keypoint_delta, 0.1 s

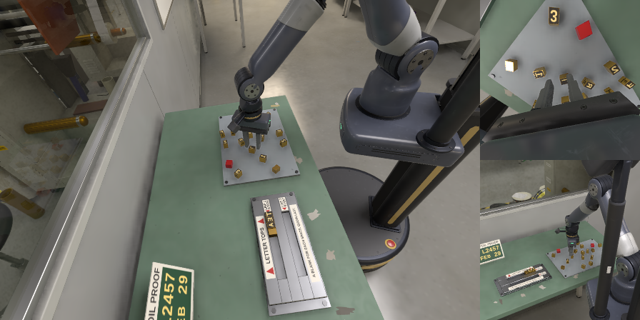R -10 541 541, -1 100 -1, -95 0 32, 29. Base. Camera 594, -7 75 66, 100 10 0

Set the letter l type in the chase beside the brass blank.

R498505515499500501499499503 B500500500
